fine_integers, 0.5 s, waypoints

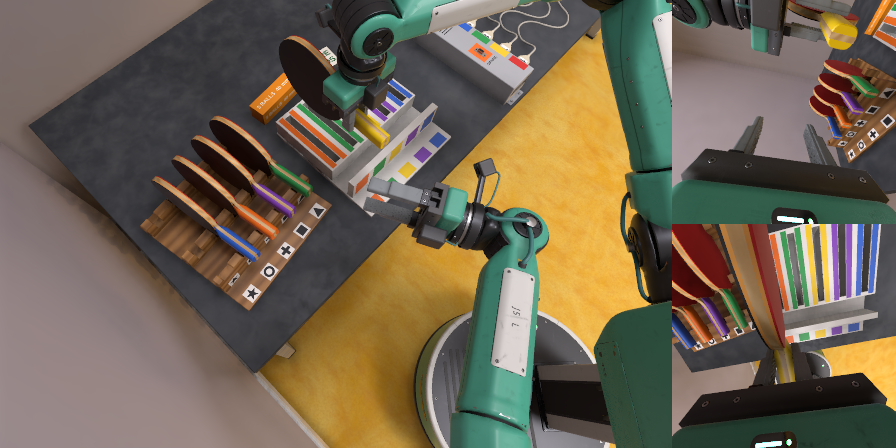R 541 -496 242, 0 0 -100, -73 -69 0, 22. L 521 -327 288, 94 -33 0, 0 -1 -100, 60. Camera 594 -85 828, -3 -35 -94, -100 2 2
54120,-49568,24196,-28815,12446,-26,2237,52149,-32697,28843,-10419,14491,-14660,6037

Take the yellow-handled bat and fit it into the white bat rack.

47194,-57516,15415,-28949,11996,-54,33,52124,-32780,28916,-10417,14493,-14659,6037
